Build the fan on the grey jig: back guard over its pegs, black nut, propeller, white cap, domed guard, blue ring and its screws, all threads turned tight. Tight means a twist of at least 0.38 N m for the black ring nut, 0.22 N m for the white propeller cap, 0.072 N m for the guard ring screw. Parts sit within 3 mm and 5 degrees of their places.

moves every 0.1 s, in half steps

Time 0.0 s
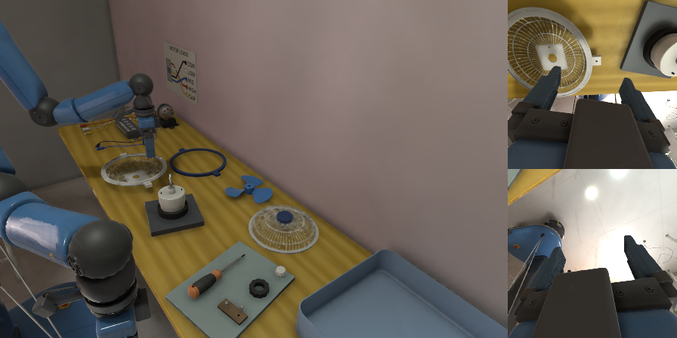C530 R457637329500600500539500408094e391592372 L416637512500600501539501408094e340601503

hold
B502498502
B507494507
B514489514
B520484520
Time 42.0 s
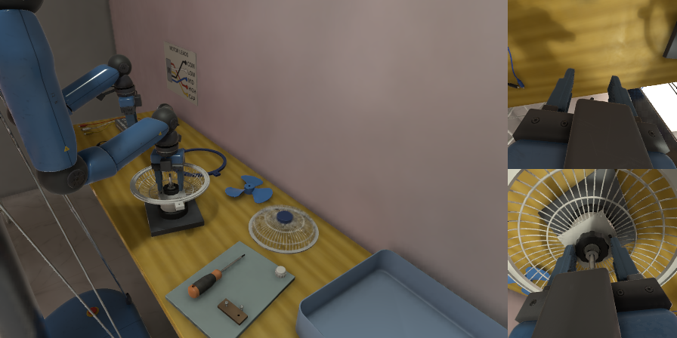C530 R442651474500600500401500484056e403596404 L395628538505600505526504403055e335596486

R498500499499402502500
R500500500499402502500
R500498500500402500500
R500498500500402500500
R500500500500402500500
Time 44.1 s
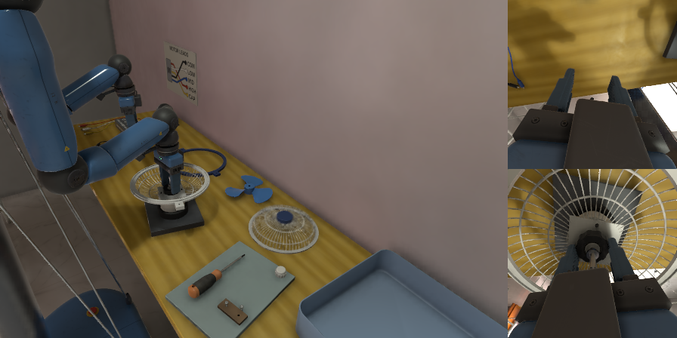C530 R443651474500600500569500428049e403596405 L395628538505600505526504403055e335596486

R498500499500514500490
R498500499500546500500
R498502499500572500500
R498502499500582500500
R498502499500582500500
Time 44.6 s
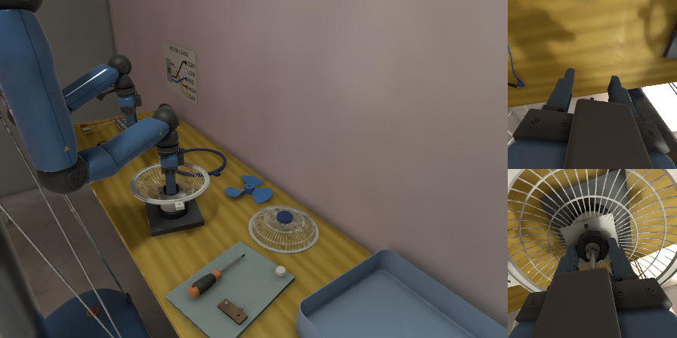C530 R442651474500600500521500402049e403596405 L395628538506600505526504403055e335596486

R498504499500582500500
R498504499500582500500
R498504499500584500500
R499506497500574500500
R499504497500552500500
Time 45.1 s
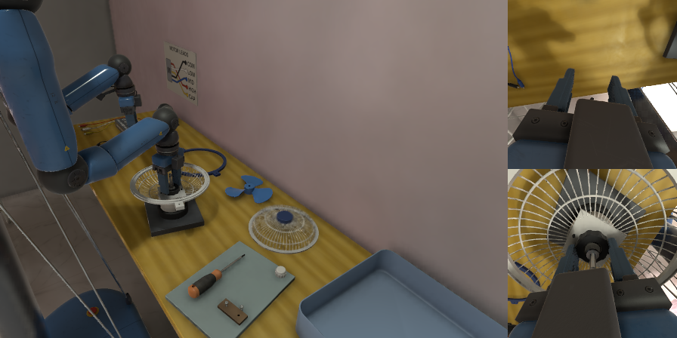C530 R442651474500600500450500414049e403596405 L395628538506600505526504403055e335596486

R499504497500534500500
R499504497500528500500
R499504497500524500500
hold
R499504497500506500500
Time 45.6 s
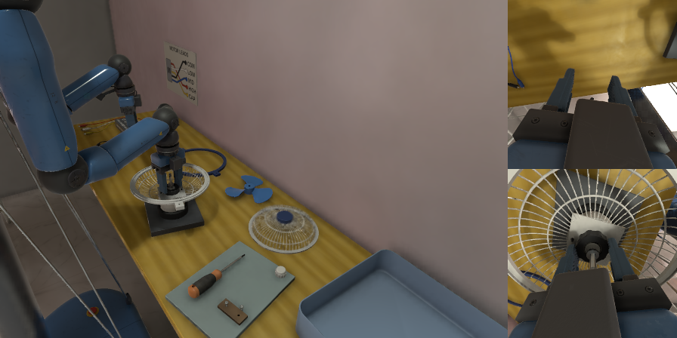C530 R442651474500600500435500424049e403596405 L395628538506600505526504403055e335596486

hold
hold
R499500497500504500510
R499498497500504500508
hold
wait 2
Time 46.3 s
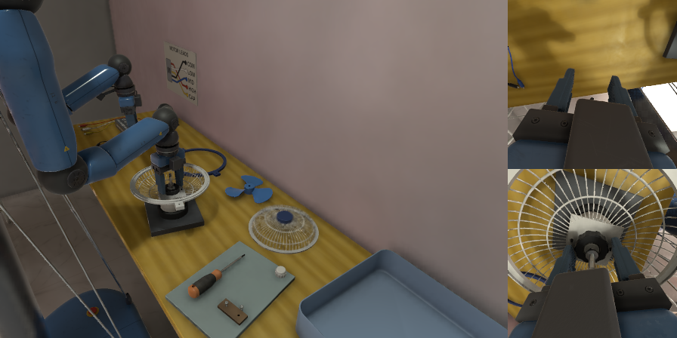C530 R442651474500600500434500425059e403596404 L395628538506600505526504403055e335596486

R500498500
hold
hold
R500480500
R500456500
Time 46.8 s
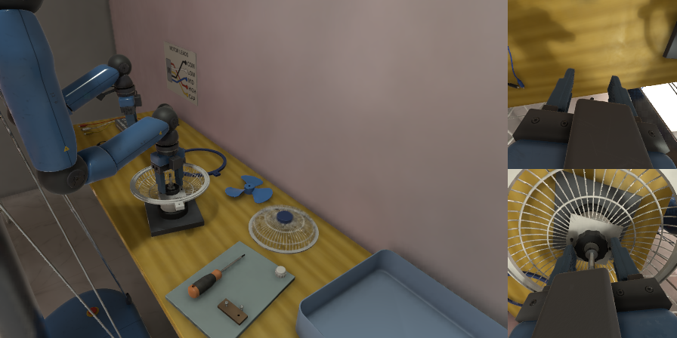C530 R442649474500600500434500425057e403596404 L395628538506600505526504403055e335596486

R502436501500498500500
R505426503498496499500
R516440512498488496500
R528462519498480496500
R531482519495478497500
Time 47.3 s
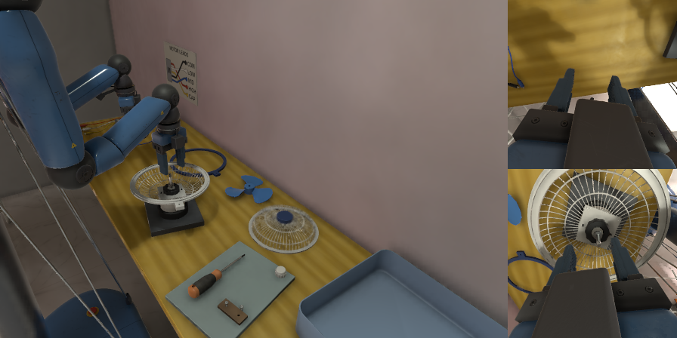C530 R446633476502600499441500419057e406596410 L395628538506600505526504403055e335596486

R531496519496478495500
R546502528498466492500
R567506540497452489500
R586512554498438485500
R602516564499428483500
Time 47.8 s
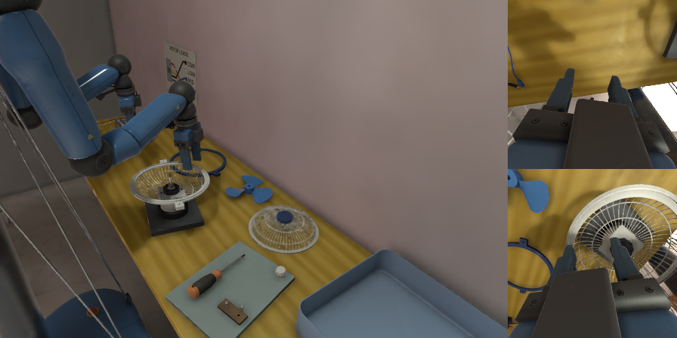C530 R462634486511599499477501403057e414594421 L395628538506600505526504403055e335596486

R608520569500424481500
R608522572502422480500
R605526573504422481500
R602530571507426481500
R595534567510430483500
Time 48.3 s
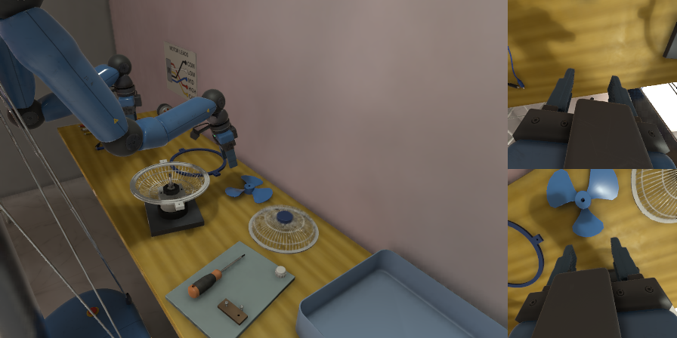C530 R491641506524596514548501412057e428586435 L395628538506600505526504403055e335596486

R583534560511436486500
R562526544509452489500
R541516529506470494500
R520506514502484497500
hold
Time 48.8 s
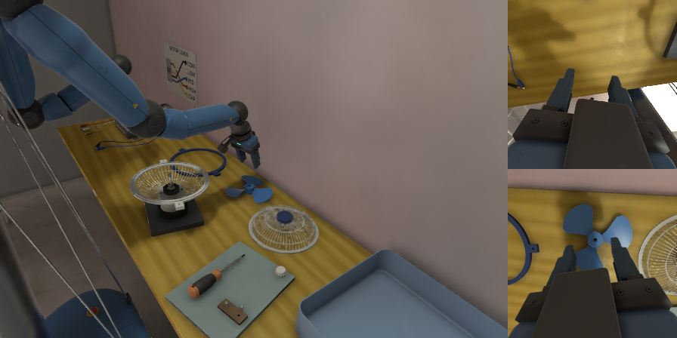C530 R506647517523593529578500438057e439578442 L395628539505600505526504403055e335596486

R497500501
hold
hold
hold
R500510500e498512499 L500510500e500510500
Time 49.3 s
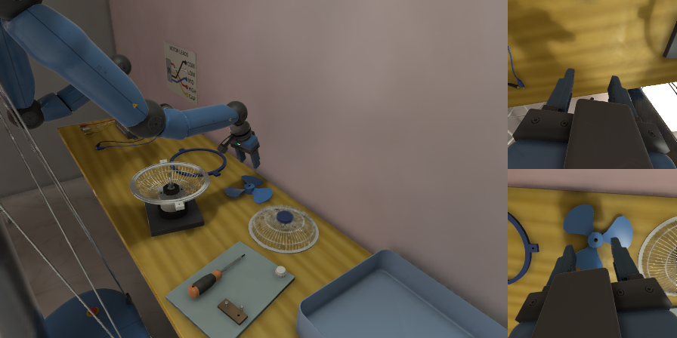C530 R506647517523593529579500438057e439578442 L395628538506600505526504403055e335596486

R500526500e498528499 L500526500e500526500
R498540499e498540499 L500540500e498538499
R500546500e500542500 L500546500e498540499
R500546500e500540500 L500546500e497540498
R502538501e500540500 L500540500e498540499
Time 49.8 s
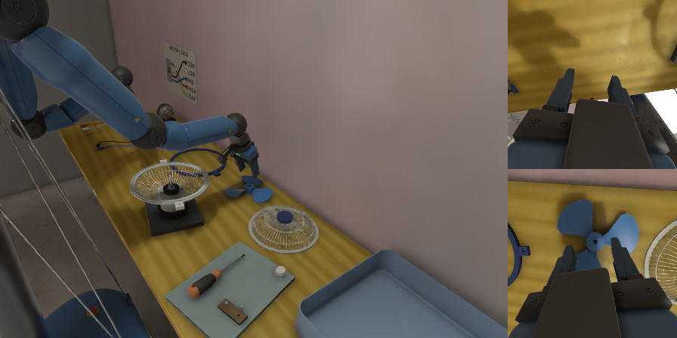C530 R506658517523593529578500438057e439588442 L395639538506600505526504403055e335606486

R500526500e498540496 L500526500e502538501
hold
hold
hold
hold
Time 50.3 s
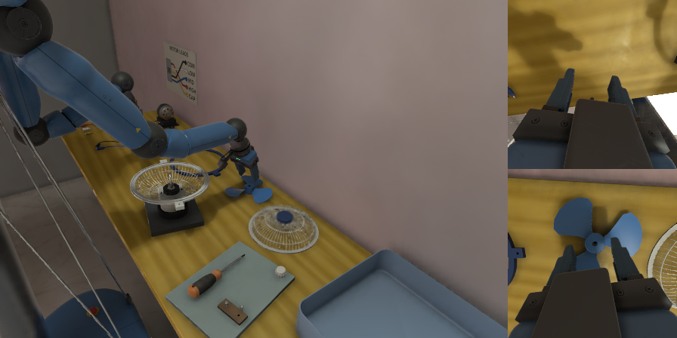C530 R506662517523593529578500438057e439593442 L395642539506600505526504403055e335611486

hold
R501518498500500500495
R503536499
R503542499500498500500
R501542498
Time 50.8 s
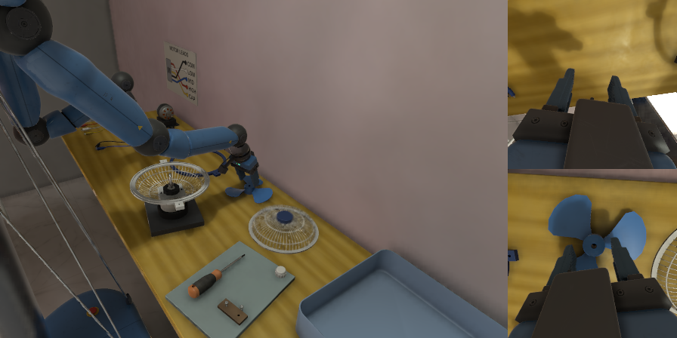C530 R506668516523593529579500439057e441591443 L395642539506600505526504403055e335611486

R501536498
R500526500
hold
R500502500
hold
